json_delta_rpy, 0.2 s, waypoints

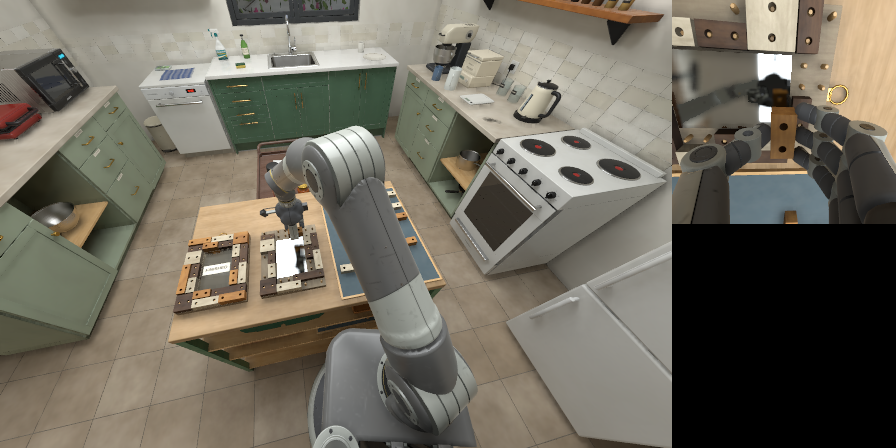R 562 351 91, 7 2 -100, 97 24 7, 25, tips 0 -26 176, 30 21 178, 0 22 178, -30 21 178. Base. Camera 16 160 815, 63 3 -78, 4 -100 0

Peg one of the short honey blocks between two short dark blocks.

{"arm": {"position": {"x": 9.7, "y": 42.7, "z": -3.6}, "rotation": {"roll": 0.3, "pitch": -0.3, "yaw": 0.0}, "grip": 0.06, "thumb": {"thumb_x": 0.0, "thumb_y": 7.7, "thumb_z": -2.1}, "index": {"index_x": 0.0, "index_y": -4.7, "index_z": -1.6}, "middle": {"middle_x": 0.0, "middle_y": -3.0, "middle_z": -0.8}, "ring": {"ring_x": 0.0, "ring_y": -3.9, "ring_z": -1.1}}}
